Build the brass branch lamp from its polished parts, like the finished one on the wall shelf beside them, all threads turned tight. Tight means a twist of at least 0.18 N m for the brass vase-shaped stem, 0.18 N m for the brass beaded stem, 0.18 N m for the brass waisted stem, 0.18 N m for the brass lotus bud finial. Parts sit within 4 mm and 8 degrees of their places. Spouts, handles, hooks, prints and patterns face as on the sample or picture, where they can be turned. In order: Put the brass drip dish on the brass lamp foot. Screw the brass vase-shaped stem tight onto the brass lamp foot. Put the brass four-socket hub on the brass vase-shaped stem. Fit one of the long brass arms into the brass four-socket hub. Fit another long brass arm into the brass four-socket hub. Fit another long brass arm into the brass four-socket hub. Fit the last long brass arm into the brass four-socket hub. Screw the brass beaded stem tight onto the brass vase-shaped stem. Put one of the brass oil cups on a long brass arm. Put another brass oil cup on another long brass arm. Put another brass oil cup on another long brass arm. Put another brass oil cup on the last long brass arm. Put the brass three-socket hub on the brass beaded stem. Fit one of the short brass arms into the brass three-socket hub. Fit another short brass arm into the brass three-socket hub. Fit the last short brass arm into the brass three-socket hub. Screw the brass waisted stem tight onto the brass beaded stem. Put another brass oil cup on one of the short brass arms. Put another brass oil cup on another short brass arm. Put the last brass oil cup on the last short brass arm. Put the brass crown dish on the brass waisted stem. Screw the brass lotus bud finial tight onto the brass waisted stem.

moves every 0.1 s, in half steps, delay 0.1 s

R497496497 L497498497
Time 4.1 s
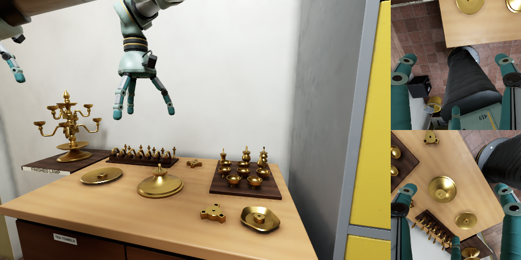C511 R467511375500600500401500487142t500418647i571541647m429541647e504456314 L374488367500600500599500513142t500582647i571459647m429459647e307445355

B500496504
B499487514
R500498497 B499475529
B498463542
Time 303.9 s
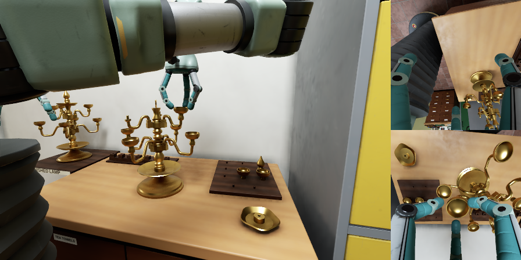C511 R495507387497600503426496568050t500466646i529516646m472517646e539473333 L384514387528595487493515599142t500582647i571459647m429459647e308487371

R605488531499506499500
R619520534500506497500
R619564534500506497500i501500500
R612600533499504496500
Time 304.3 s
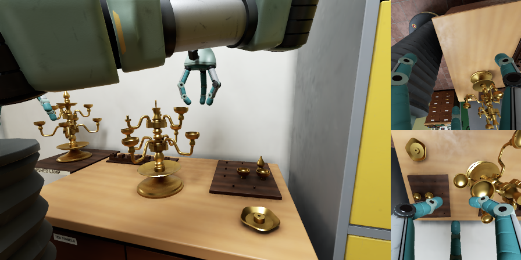C511 R510506391497600502428497570054t500465646i530518646m469517647e540471331 L384514387528595487493515599142t500582647i571459647m429459647e308487371

R601626529499504496500
R594640528500504497500
R588646525500504497500
R587646523500504497500
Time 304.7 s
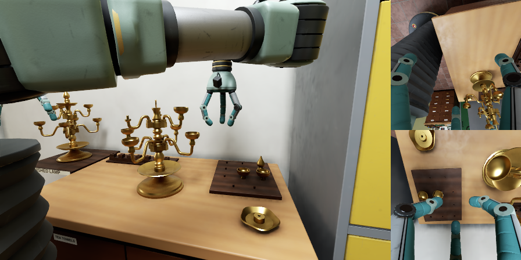C511 R526524397498600501430498571055t500465646i531518646m469517647e542478328 L384514387528595487493515599142t500582647i571459647m429459647e308487371

R585646522500504497500
R581640520500504497500
R569622518
R553600513501504499500
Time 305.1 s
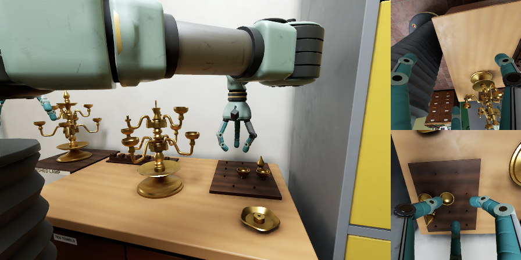C511 R539546400499600500431499572055t500465646i531518646m469517647e542486329 L384514387528595487493515599142t500582647i571459647m429459647e308487370

R534568510
R518540502
hold
R501504499
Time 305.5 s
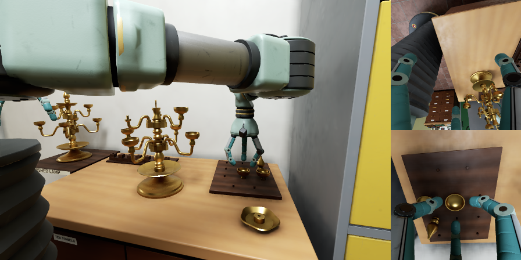C511 R545558402499600501432499573055t500465646i531518646m469517647e541491331 L384514387528595487493515599142t500582647i571459647m429459647e308487370

hold
R499498499
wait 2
R497502497e497494508
R497508497499500499500e494496511
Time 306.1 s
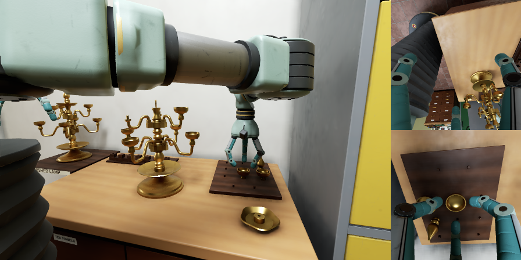C511 R545558402500600501432499573055t500465646i531518646m469517647e541492331 L384514387528595487493515599142t500582647i571459647m429459647e308487370

R497520497e492506515
R496532498e492514512
R496536498
R497534497t500503501i497498501m504498500
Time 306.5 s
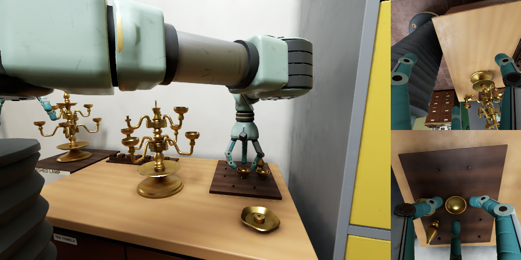C511 R545561402500600500432500573055t500465646i531518646m469517647e541492332 L384513387528595487493515599142t500582647i571459647m429459647e308487370

Rt500504501i496498501m505498500
Rt500504500i496498500m505497500
Rt500506500i494497500m505497500
R497498497t500504499i495497498m504498499
